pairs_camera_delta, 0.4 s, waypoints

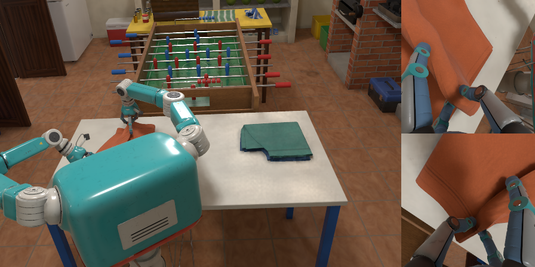R -344 -55 1867, 4 74 68, -100 6 -1, 2, tips 0 8 117, 75 0 122, 0 23 120, -75 0 122. L -440 146 1540, 69 59 42, 72 -59 -36, 0, tips 0 -11 117, 75 0 122, 0 -24 121, -75 0 122. Base. Camera 1055, -5 -83 -56

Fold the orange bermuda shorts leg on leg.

R: position x=-6 y=+9 z=+6 rotation rx=+0.1 ry=+0.0 rz=+0.1 grip=-2 thumb thumb_x=+0 thumb_y=+22 thumb_z=-23 index index_x=+0 index_y=+0 index_z=+0 middle middle_x=+0 middle_y=-39 middle_z=-30 ring ring_x=+0 ring_y=+0 ring_z=+0 | L: position x=-10 y=+19 z=+12 rotation rx=+0.4 ry=+0.7 rz=-1.2 thumb thumb_x=+0 thumb_y=-21 thumb_z=-23 index index_x=+0 index_y=+0 index_z=+0 middle middle_x=+0 middle_y=+40 middle_z=-30 ring ring_x=+0 ring_y=+0 ring_z=+0 | base forward=+0 left=+0 turn_left=+0.0
